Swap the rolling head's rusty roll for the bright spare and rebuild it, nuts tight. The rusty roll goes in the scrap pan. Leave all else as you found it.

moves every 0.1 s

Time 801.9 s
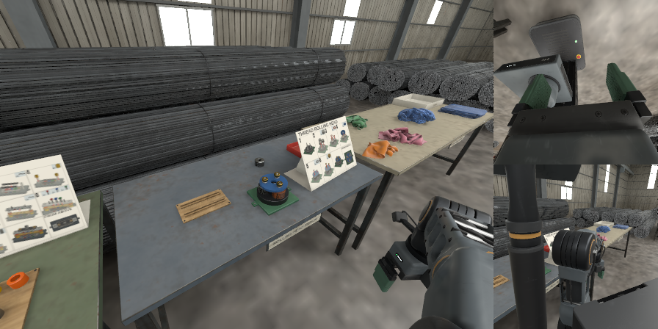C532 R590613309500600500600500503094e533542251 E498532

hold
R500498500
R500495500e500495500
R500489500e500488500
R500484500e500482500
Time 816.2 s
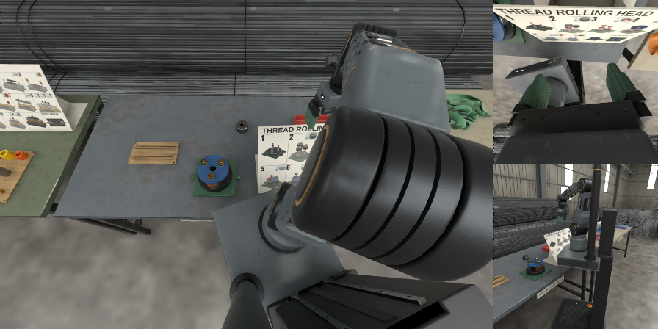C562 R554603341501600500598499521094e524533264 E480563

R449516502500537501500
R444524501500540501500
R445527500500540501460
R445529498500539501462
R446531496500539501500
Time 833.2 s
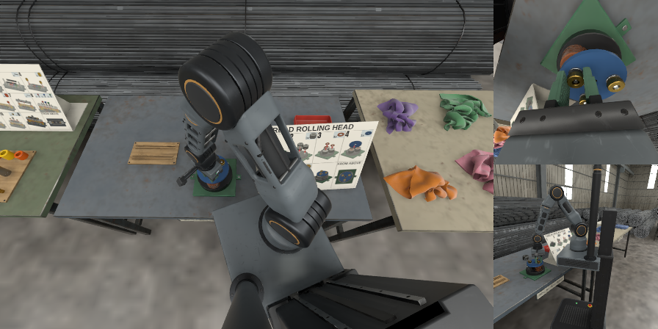C562 R466673330500600500415500552026e494545307 E480563

R500500500500440500500
R500500500500439500500
R500500500500440500500
R500500500500443500510
R500500500500464500508
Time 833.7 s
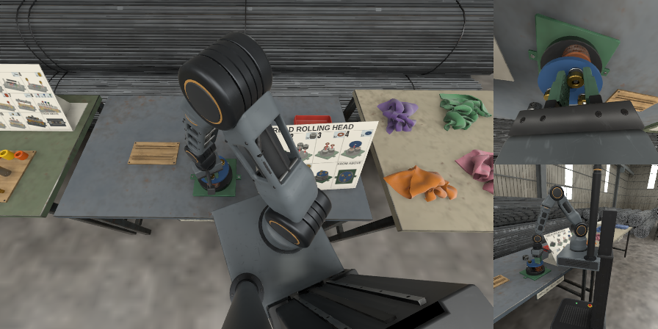C562 R466673330500600500414500449026e494545307 E480563

R500500500500486500500
hold
hold
hold
hold
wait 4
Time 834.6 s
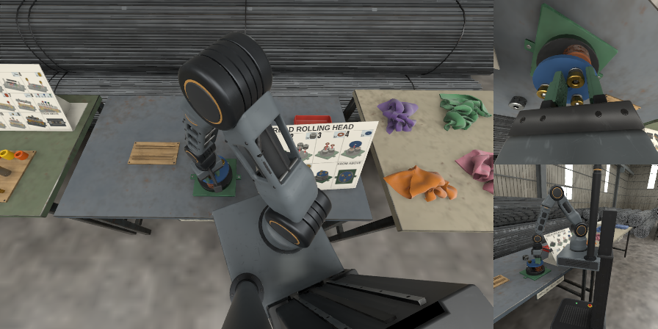C562 R466673330500600500421500438034e494545307 E480563

R500500500500525500500
R500500500500550500500
R500500500500560500500
R500500500500560500500
R500500500500561500500
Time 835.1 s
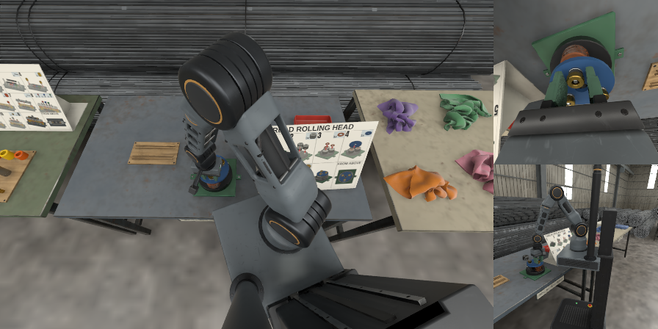C562 R466673330500600500401500513034e494545307 E480563

R500500500500561500500
R500500500500561500500
R500500500500560500500
R500500500500560500500
R500500500500560500500
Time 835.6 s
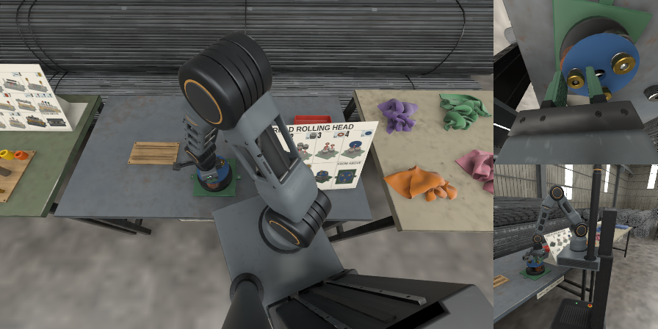C562 R466673330500600500480500598034e494545307 E480563

R500500500500560500500
R500500500499560500500
R500500500499560500500
R500500500500561500500
R500500500500561500500
